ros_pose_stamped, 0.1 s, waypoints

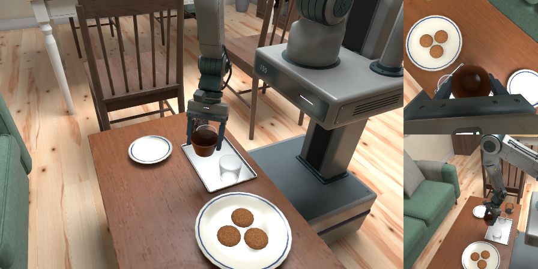R 412 27 142, 26 31 -92, 76 -65 0, 77. Camera 690 623 683, -33 -72 -61, -91 41 1
pose: {position: {x: 0.4123, y: 0.0272, z: 0.1417}, orientation: {x: -0.889, y: -0.409, z: -0.185, w: 0.087}}
gripper: {position: 0.0766}

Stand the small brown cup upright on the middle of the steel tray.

pose: {position: {x: 0.3607, y: -0.0071, z: 0.1142}, orientation: {x: -0.861, y: -0.466, z: -0.177, w: 0.102}}
gripper: {position: 0.0667}
